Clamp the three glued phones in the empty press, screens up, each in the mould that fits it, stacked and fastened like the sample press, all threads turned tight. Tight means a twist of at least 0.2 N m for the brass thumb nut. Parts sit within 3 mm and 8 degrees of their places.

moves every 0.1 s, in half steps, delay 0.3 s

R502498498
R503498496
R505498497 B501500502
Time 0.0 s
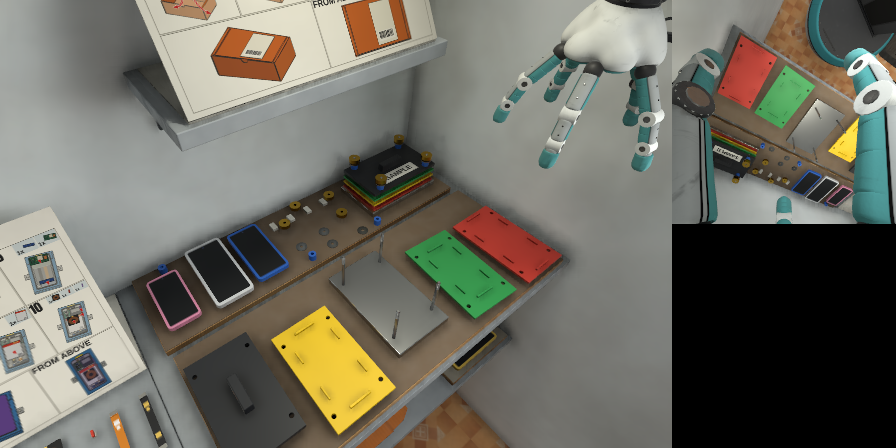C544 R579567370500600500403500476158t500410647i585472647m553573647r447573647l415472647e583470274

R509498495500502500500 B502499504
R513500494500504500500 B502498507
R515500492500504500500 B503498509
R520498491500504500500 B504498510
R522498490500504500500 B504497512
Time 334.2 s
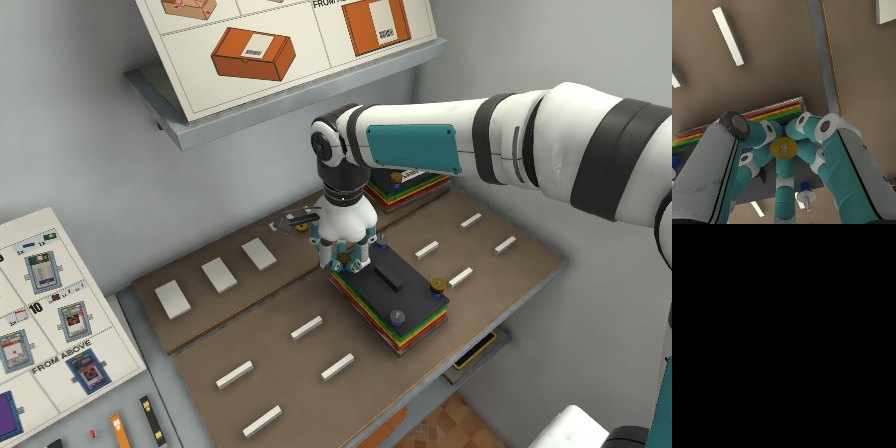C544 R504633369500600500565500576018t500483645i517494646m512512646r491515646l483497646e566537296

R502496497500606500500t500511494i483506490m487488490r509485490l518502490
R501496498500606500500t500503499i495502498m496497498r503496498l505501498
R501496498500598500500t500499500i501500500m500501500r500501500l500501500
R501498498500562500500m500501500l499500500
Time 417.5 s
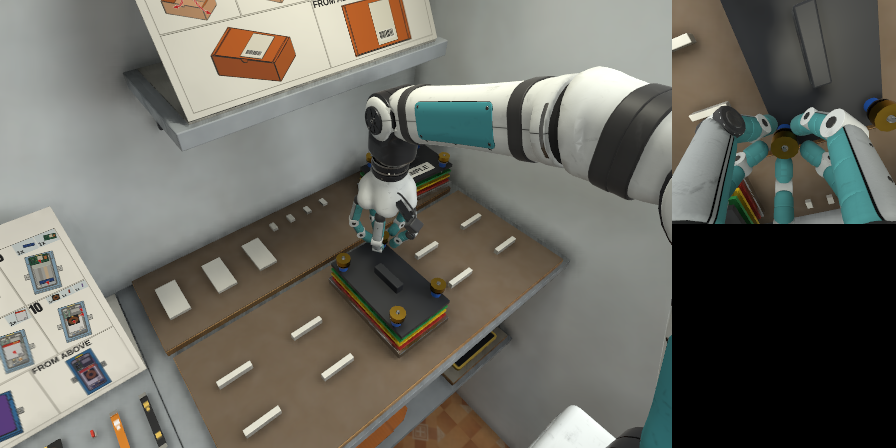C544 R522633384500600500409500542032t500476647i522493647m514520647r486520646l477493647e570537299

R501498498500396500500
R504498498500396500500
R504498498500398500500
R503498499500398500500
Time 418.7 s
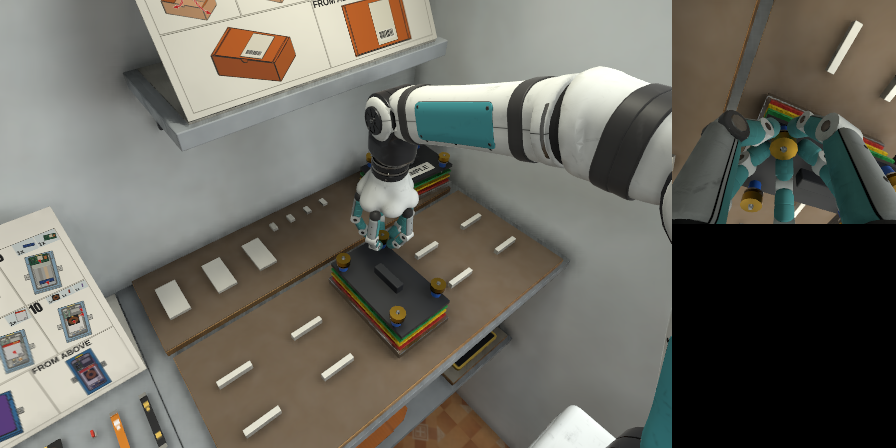C544 R522633383500600500518500402024t500481647i518494647m512516647r488517646l481494647e570537299

R501500498500504500500t500513492i481505488m489484488r511485489l520507488
R501500498500540500500t500518489i474508483m484478483r515480484l526509483
R503498499500580500500i475507483
R503496499502598501500m484480484l523509485
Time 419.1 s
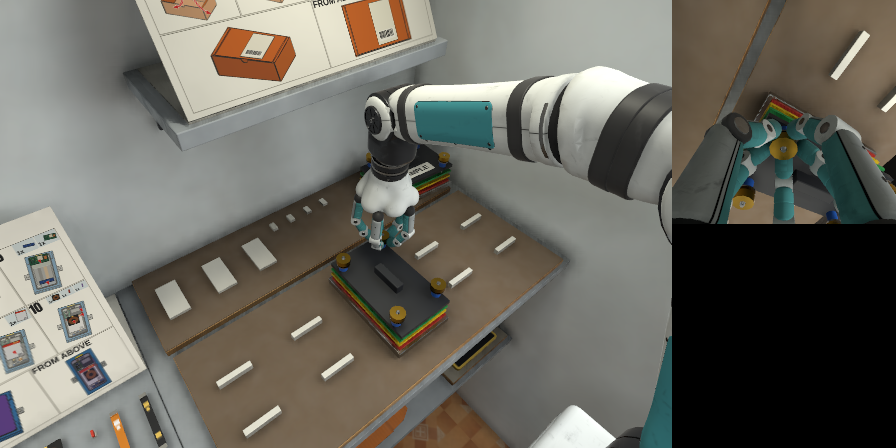C544 R522633383500600500522500402020t500483646i516495647m511514646r489515646l482493646e569537299

R501496498502602501500
R501498498500604500500l523510485
R503498499500604500500
R502496501500604500500
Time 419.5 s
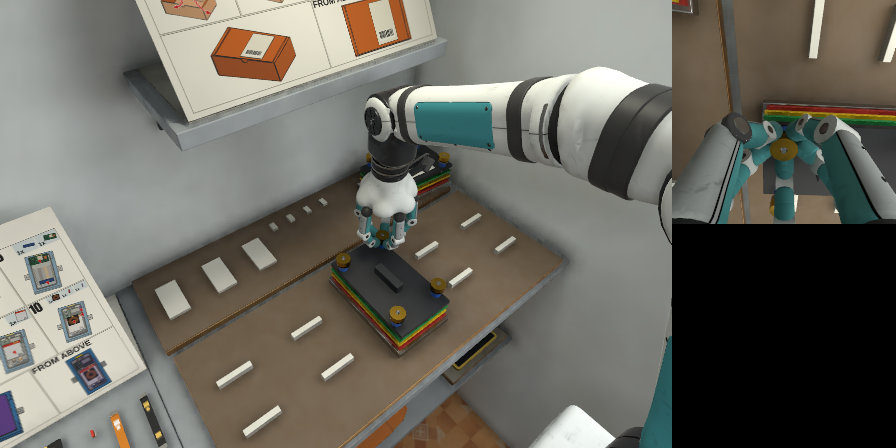C544 R523633383500600500466500406019t500483646i516495646m511513646r490515646l483494646e570537299

R502496501500604500500m483481484l523509485
R502498501502604501500
R502498501502604501500
R502496501502604501500
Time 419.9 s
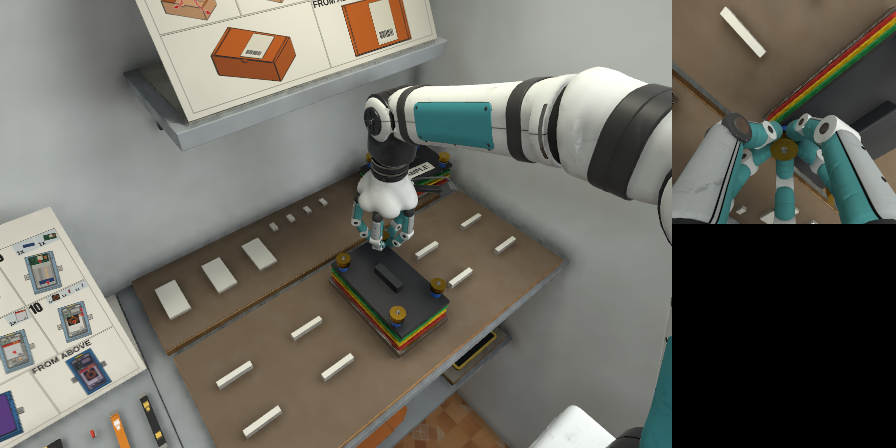C544 R523633383501600500409500458019t500484646i516495646m512513646r490515646l484494646e569537299

R502498501500604500500m482482484r513480485
R502498501500604500500
R502498501502604501500
R502498501502604501500
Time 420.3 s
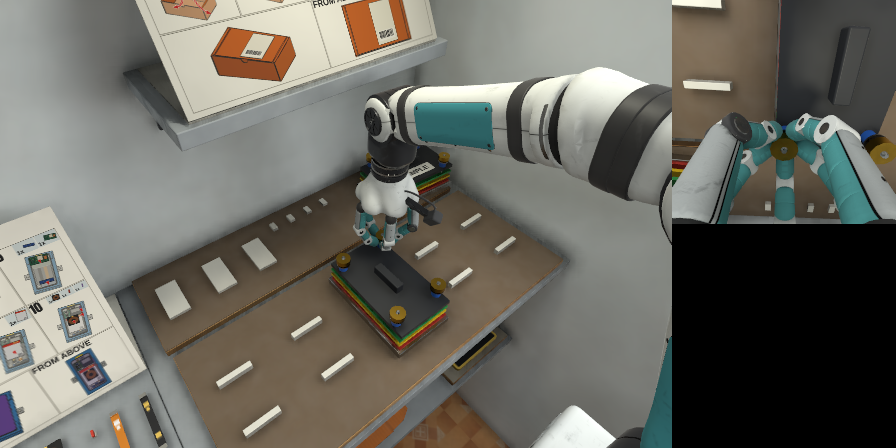C544 R522633383500600500406500534019t500484646i516495646m512513646r490515646l484494646e569537299

R503498502502602501500
R503498502500602500500
R503498502500604500500
R503498502502604501500
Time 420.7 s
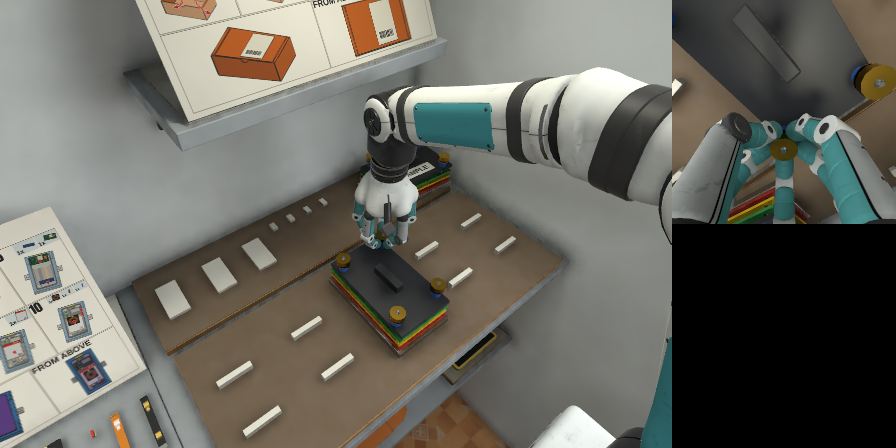C544 R522633383500600500457500590018t500483646i516495646m511513646r490515646l483494646e569537299

R504498500502604501500
R504498500500604500500
R504498500500604500500
R504498500502604501500i475506484m482482484l522511485
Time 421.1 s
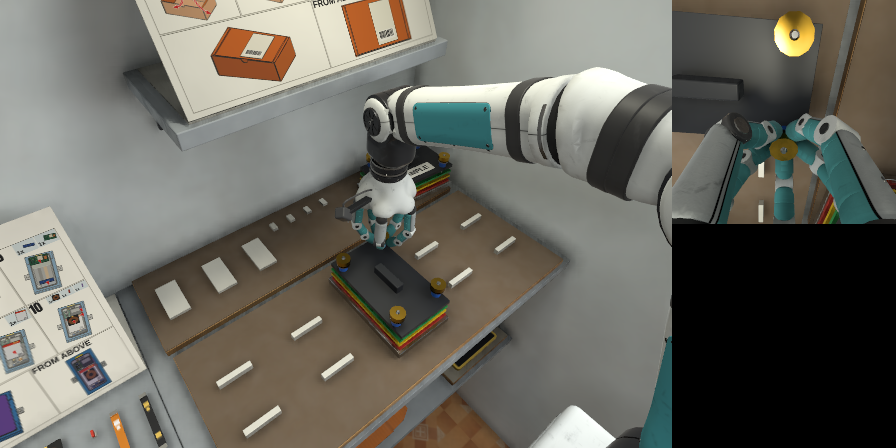C544 R522633383500600500532500595018t500483646i516495646m511513646r490515646l483494646e569537299

R504498500502604501500
R504498500500604500500
R504498500500604500500
R506498499500604500500t500516490i476505485m483482485r513481485
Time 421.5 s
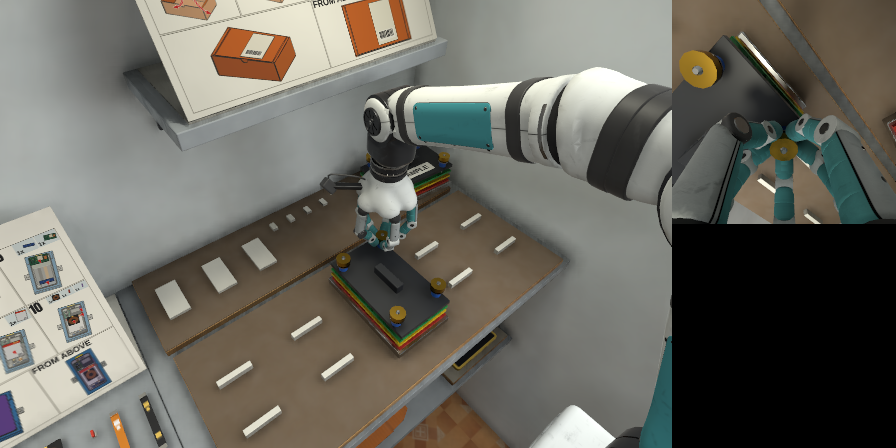C544 R522633383500600500593500536019t500483646i516495646m511513646r490515646l483494646e569537299

R506498499500604500500t500508496i488503494m491492494r507490494l511505494
R504498498500604500500t500499500i500501500m499500500r500500501l501500500
R504498498500580500500i501500500m500501500r499500500l499500500
R503498499500538500500r499500500
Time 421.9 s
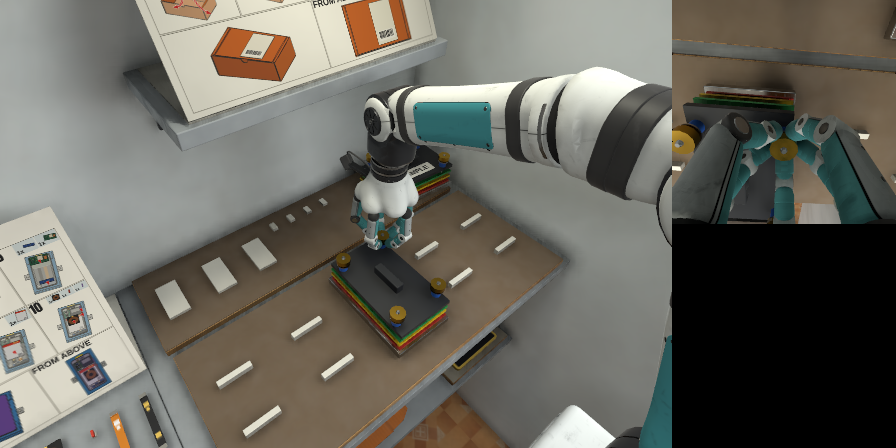C544 R522633383500600500595500469019t500483646i516495646m511513646r490515646l483494646e569537300

R503500499t500500499i500500499m500501499r499501499l500500499
Rt500499499i501500499m500501499l499500499
Rt500497499i503499499m502504499r498503499l497499499
Rt500497500i504499500l496499500
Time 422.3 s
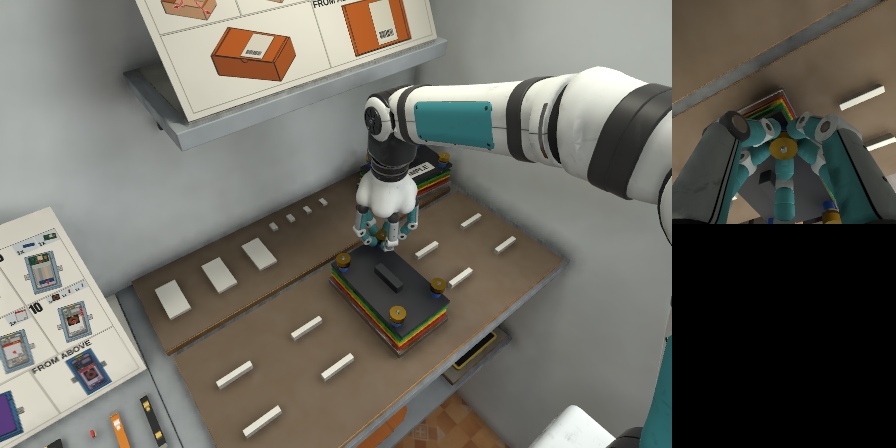C544 R522633383500600500571500430023t500481647i518494647m513515647r489516647l481493647e569537299

Ri502500500m501502500r499501500l497499500
Ri503499501m500501501
Rm500501501r499500501
R503498499500494500500t500499500
